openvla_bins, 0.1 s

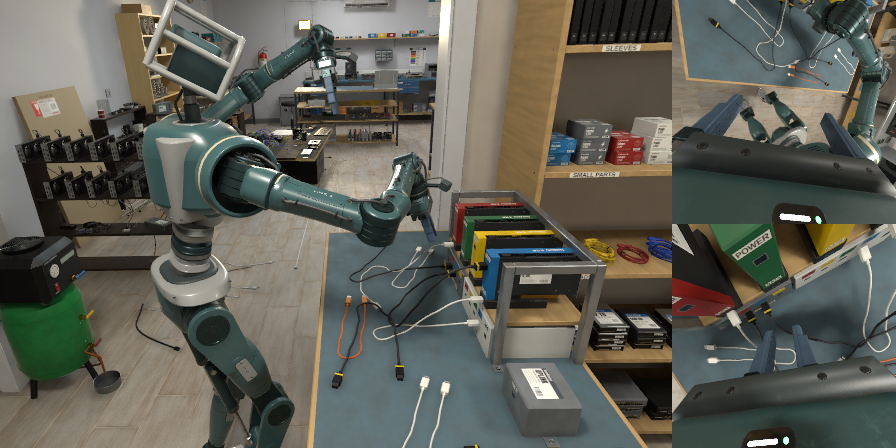R 266 30 1213, 38 88 28, -27 40 -87, 25. L -6 -355 1308, 18 98 -3, -10 -1 -99, 110. Base. Camera 1514, -3 -92 -39

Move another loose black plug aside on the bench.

120 135 109 131 141 140 57 128 128 128 128 128 128 255 128 128 128
